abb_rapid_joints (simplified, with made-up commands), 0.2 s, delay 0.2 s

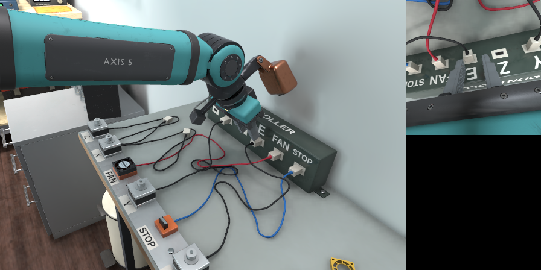R joints 19 -2 103 0 47 0, 717 -227 81, 50 -17 -85, 33 94 0, 30. Camera 172 -453 439, 70 46 -55, 57 -82 5
MoveAbsJ [19.0,-1.7,103.0,-0.2,46.7,0.3], v10, fine, tool0;
g_MoveTo 29.9;

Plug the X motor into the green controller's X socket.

MoveAbsJ [16.7,-3.8,104.6,9.0,49.4,-17.9], v200, fine, tool0;
